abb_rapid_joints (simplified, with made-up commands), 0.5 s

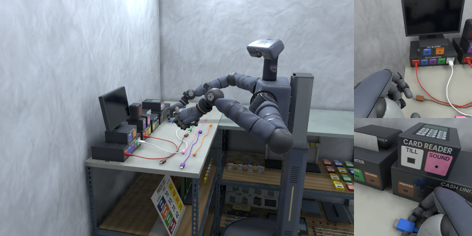R joints 94 55 -113 80 -64 26 -162, 654 -270 15, -1 50 -86, 100 3 0, 8, tips 16 29 125, 15 61 126, 6 43 74, -10 40 66, -21 39 59. L joints 121 107 -97 133 -91 68 -122, 399 360 193, 17 -47 -86, -94 -34 0, 15, tips 17 -26 106, 17 -68 108, 7 -44 74, -10 -40 66, -21 -39 60. Torso joints 651. Base. Camera 79 1668 636, 26 -92 -29, -96 -27 0
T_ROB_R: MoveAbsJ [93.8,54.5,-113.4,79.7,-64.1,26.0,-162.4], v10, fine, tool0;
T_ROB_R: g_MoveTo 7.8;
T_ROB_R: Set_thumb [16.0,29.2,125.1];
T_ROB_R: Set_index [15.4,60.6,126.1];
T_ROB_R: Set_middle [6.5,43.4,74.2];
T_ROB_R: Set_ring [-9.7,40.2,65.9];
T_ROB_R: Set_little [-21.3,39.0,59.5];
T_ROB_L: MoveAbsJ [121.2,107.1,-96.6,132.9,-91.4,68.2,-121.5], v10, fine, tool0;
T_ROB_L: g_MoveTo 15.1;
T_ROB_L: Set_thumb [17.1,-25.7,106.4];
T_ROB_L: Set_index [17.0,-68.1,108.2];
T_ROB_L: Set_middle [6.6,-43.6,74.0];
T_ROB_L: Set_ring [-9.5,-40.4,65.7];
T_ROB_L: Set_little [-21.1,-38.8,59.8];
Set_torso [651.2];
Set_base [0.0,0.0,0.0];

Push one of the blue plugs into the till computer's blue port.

T_ROB_R: MoveAbsJ [94.0,54.6,-113.4,79.9,-64.3,26.0,-162.1], v10, fine, tool0;
T_ROB_R: g_MoveTo 0.0;
T_ROB_R: Set_thumb [16.1,44.6,119.8];
T_ROB_R: Set_index [17.6,45.9,120.5];
T_ROB_R: Set_middle [6.5,43.5,69.6];
T_ROB_R: Set_ring [-9.7,40.2,61.3];
T_ROB_R: Set_little [-20.3,40.0,55.4];
T_ROB_L: Set_thumb [17.0,-25.6,106.4];
T_ROB_L: Set_index [16.8,-68.1,108.1];
T_ROB_L: Set_middle [6.6,-43.6,74.1];
T_ROB_L: Set_ring [-9.5,-40.0,65.4];
T_ROB_L: Set_little [-20.9,-38.8,60.0];
